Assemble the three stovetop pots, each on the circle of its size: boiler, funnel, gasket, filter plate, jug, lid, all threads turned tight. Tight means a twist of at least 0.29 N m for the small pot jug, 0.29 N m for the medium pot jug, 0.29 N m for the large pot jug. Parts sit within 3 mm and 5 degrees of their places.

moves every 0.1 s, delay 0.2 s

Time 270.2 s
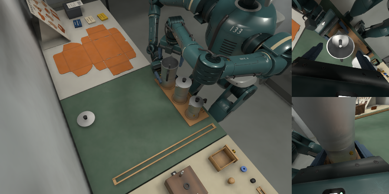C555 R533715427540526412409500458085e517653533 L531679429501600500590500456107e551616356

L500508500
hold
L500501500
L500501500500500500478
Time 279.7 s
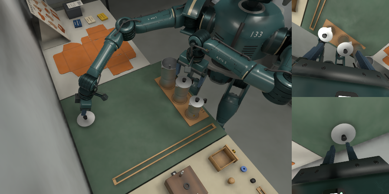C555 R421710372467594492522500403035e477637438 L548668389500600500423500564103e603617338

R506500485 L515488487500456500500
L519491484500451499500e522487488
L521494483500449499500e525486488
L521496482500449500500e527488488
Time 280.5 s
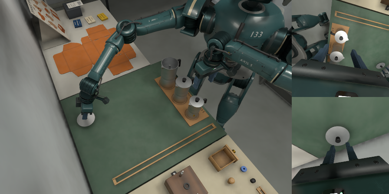C555 R423710367467594491525500403035e478638434 L563662376500600500423500436070e622608329

L521499482500449500500
L521500482500448500500e530490495
L522500481500448499500e531489497
L522500482500449499500e530491498
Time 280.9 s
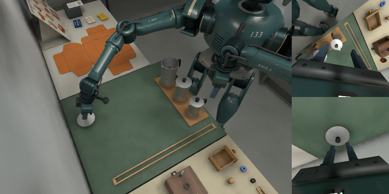C555 R423710367467594491525500403035e478638434 L573661368499600500490500400070e635604326

L522501482500449499500e531493499
L521501482500449500500e531494500
L521502482500449500500e530496501
L521503482500449500500e530496502
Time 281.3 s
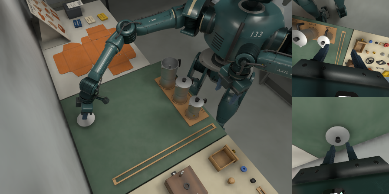C555 R423710367467594491525500403035e478638434 L582662360500600500563500422070e649601325

L521505482500449500500e529498503
L520506484500453499500e526499503
L516510487500464499500e519501502
L511512491500478500500
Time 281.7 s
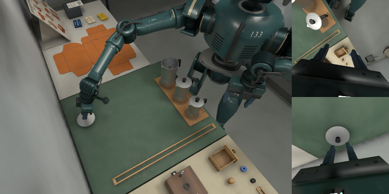C555 R423710367467594491525500403035e478638434 L591664352500600500599500486070e661600326

L505508495500490500500
L502503498
hold
L500500500500500500500
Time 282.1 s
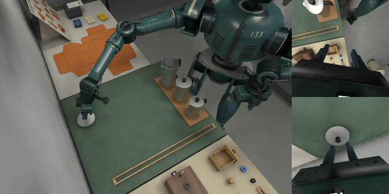C555 R423710367467594491525500403035e478638434 L594667349500600500600500507070e665601326

R500502500
R498511503
R497521505
R498522504
R500517501
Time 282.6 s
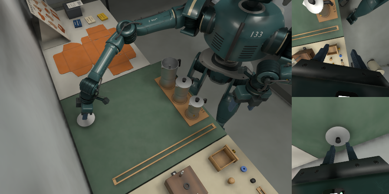C555 R423713368467594492525500403035e479640434 L594667349500600500600500507070e665601326

R500508500
hold
hold
R500500500500500500475
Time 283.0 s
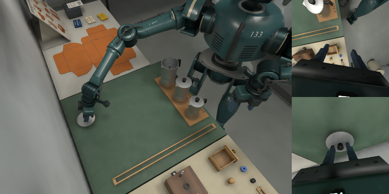C555 R422719368467594491525500403035e479642433 L594667349500600500600500507070e665601326

hold
hold
hold
hold
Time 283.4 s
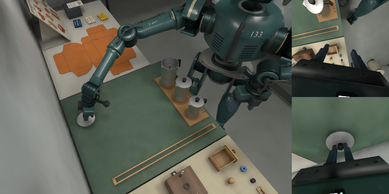C555 R422719368467594491525500403019e479642433 L594667349500600500600500507070e665601326

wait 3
R512484502
R527469504
R541465508
R553471511
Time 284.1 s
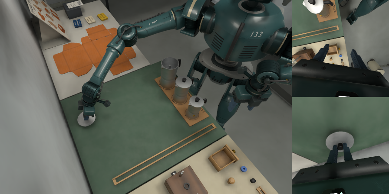C555 R425717368467594491525500403018e478640435 L594667349500600500600500507070e665601326

R559474511
R561476511
R562477511
R562477512
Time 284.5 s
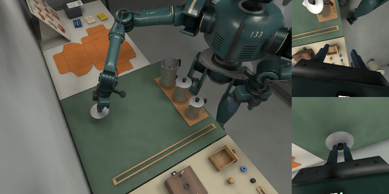C555 R449703373467594491525500403018e475631452 L594667349500600500600500507070e665601326

R561478512
R562479511501500500500e500490498
R563479511e501489489
R563479511
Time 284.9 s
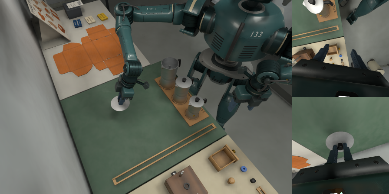C555 R476693378467594491525499403018e475628454 L594667349500600500600500507070e665601326

R562480512
R562479511
R563479511
R563479511
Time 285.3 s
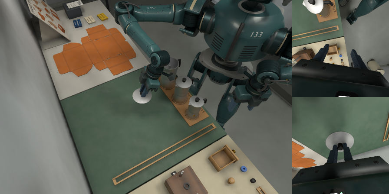C555 R502684383467594491525500403018e476624445 L594667349500600500600500507070e665601326

R562480511e517481449
R560481511e524468448
R550484509e526469456
R536488507
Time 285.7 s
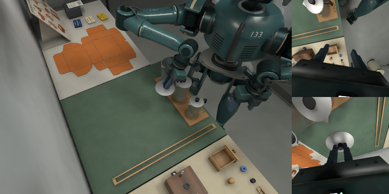C555 R529675387467594491525500403018e483615425 L594667349500600500600500507070e665601326

R519494504
hold
hold
hold
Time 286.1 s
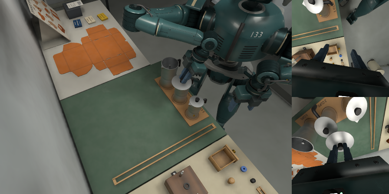C555 R542671390467594492525500403018e489610416 L594667349500600500600500507070e665601326

B500500496
B500500486
B500500472
B500500458
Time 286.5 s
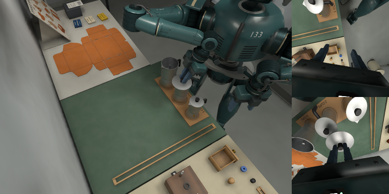C555 R542671390467594492524500403018e488610418 L594667349500600500600500506070e663601325

B500500445
B500500436
B500500430
B500500427
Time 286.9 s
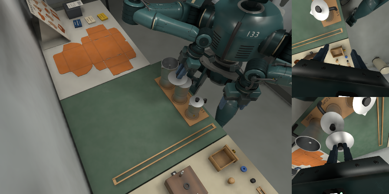C555 R536671400466594497510500401018e487610437 L582667352500600500600500492070e645601318

B500500428
B500500432
B500500439
B500500449
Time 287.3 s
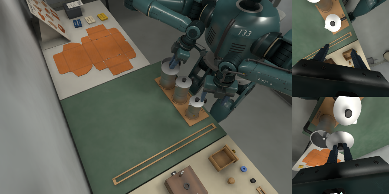C555 R530671416466594504489500401018e490610463 L564667360500600500596500471070e619601313

B500500461
B500500476
B500500490
hold
